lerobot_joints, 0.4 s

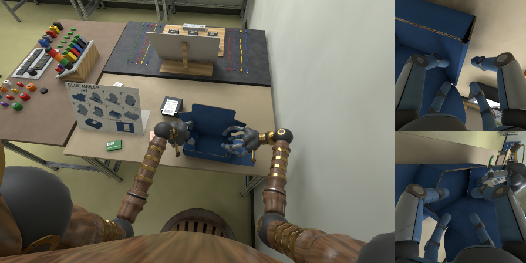R joints -18 5 30 83 54 -95 -58, 576 -83 110, 5 83 -55, 66 39 65, 74, tips 0 -47 179, 47 0 179, 0 47 179, -48 0 179. L joints -31 -9 24 106 12 -68 -27, 598 160 86, 46 -20 -87, -71 51 -49, 74, tips 0 47 179, 46 -1 179, 0 -47 179, -47 0 179. Torso joints 572. Base. Camera 98 11 1020, 49 8 -87, 16 -99 0
{"right_j1.pos": -17.7, "right_j2.pos": 5.1, "right_j3.pos": 29.5, "right_j4.pos": 82.8, "right_j5.pos": 53.7, "right_j6.pos": -95.4, "right_j7.pos": -57.7, "right_grip.pos": 38, "right_thumb_x.pos": 0.0, "right_thumb_y.pos": -47.1, "right_thumb_z.pos": 178.5, "right_index_x.pos": 46.8, "right_index_y.pos": 0.0, "right_index_z.pos": 178.8, "right_middle_x.pos": 0.1, "right_middle_y.pos": 47.0, "right_middle_z.pos": 179.1, "right_ring_x.pos": -47.6, "right_ring_y.pos": -0.4, "right_ring_z.pos": 178.9, "left_j1.pos": -31.1, "left_j2.pos": -9.5, "left_j3.pos": 23.6, "left_j4.pos": 105.7, "left_j5.pos": 12.2, "left_j6.pos": -68.2, "left_j7.pos": -27.0, "left_grip.pos": 38, "left_thumb_x.pos": 0.0, "left_thumb_y.pos": 46.9, "left_thumb_z.pos": 178.6, "left_index_x.pos": 46.3, "left_index_y.pos": -1.2, "left_index_z.pos": 178.7, "left_middle_x.pos": -0.1, "left_middle_y.pos": -46.7, "left_middle_z.pos": 178.6, "left_ring_x.pos": -46.9, "left_ring_y.pos": 0.0, "left_ring_z.pos": 179.2, "t1.pos": 572.0, "forward.pos": 0.0, "left.pos": 0.0, "turn_left.pos": 0.0}

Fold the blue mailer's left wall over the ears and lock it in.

{"right_j1.pos": -18.3, "right_j2.pos": 5.0, "right_j3.pos": 29.1, "right_j4.pos": 80.9, "right_j5.pos": 55.0, "right_j6.pos": -93.5, "right_j7.pos": -58.6, "right_grip.pos": 44, "right_thumb_x.pos": 0.0, "right_thumb_y.pos": -58.8, "right_thumb_z.pos": 181.1, "right_index_x.pos": 46.6, "right_index_y.pos": 0.0, "right_index_z.pos": 178.8, "right_middle_x.pos": 0.1, "right_middle_y.pos": 47.0, "right_middle_z.pos": 179.1, "right_ring_x.pos": -55.6, "right_ring_y.pos": -6.4, "right_ring_z.pos": 180.9, "left_j1.pos": -31.1, "left_j2.pos": -9.7, "left_j3.pos": 23.6, "left_j4.pos": 105.7, "left_j5.pos": 12.2, "left_j6.pos": -67.6, "left_j7.pos": -27.1, "left_grip.pos": 38, "left_thumb_x.pos": 0.0, "left_thumb_y.pos": 46.4, "left_thumb_z.pos": 178.8, "left_index_x.pos": 47.3, "left_index_y.pos": -0.2, "left_index_z.pos": 178.7, "left_middle_x.pos": 0.0, "left_middle_y.pos": -47.1, "left_middle_z.pos": 178.7, "left_ring_x.pos": -47.4, "left_ring_y.pos": -0.7, "left_ring_z.pos": 179.4, "t1.pos": 571.0, "forward.pos": 0.0, "left.pos": -0.1, "turn_left.pos": 0.0}
